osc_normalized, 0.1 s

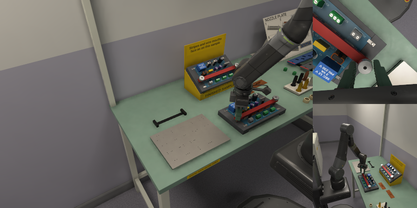R 373 103 57, 0 0 -100, -71 71 0, 34. Base. Camera -99 714 693, 72 -33 -61, -48 -88 -8

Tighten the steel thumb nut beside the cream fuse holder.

[0.001, -0.004, 0.005, 0.000, 0.000, 0.326, 0.24, 0.000, 0.000, 0.000]
